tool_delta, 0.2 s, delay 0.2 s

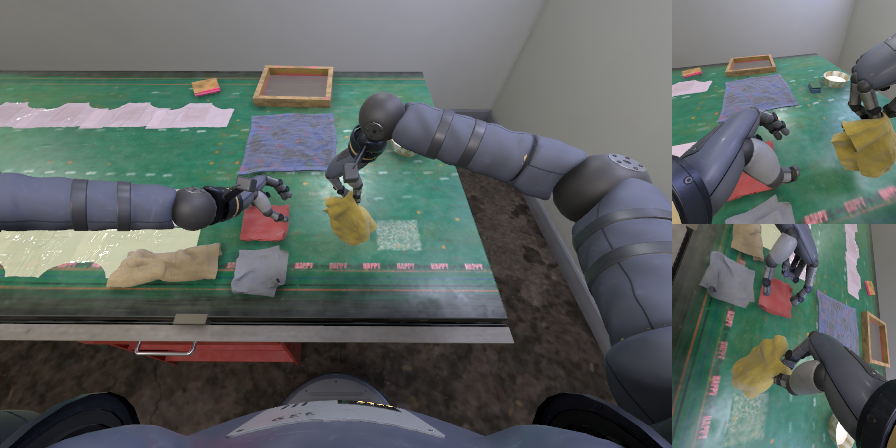R 39 476 407, 31 95 -5, -85 31 43, 0, tips 15 38 125, 26 50 126, 8 52 126, -10 43 56, -22 42 51. L -122 506 406, 57 81 9, 5 7 -100, 50, tips 15 -14 124, 23 -79 125, 6 -79 125, -10 -40 66, -21 -39 59. Base. Head 0 55. Camera 1498, 0 82 57, 100 0 0

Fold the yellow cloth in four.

R500500500500500500501t503527489i495488495m497487493r500500500l501499501 L512502506497510500492t501492500i500504500m500504500r500500500l500500499
